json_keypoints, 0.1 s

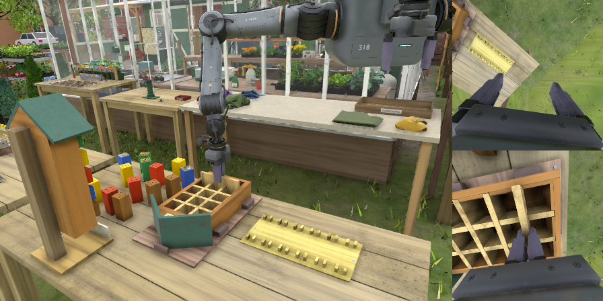R 157 -583 110, 0 0 -100, -87 50 0, 10. L 318 -40 527, 0 0 -100, 0 100 0, 94. Base. Camera 1220 -489 657, -92 -5 -38, -4 100 -5
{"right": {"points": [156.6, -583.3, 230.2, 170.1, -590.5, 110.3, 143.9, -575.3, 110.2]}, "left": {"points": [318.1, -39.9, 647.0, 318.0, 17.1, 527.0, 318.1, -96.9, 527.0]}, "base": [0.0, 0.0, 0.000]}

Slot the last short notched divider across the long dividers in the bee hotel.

{"right": {"points": [156.5, -583.1, 218.2, 165.7, -588.0, 98.3, 148.2, -577.8, 98.2]}}
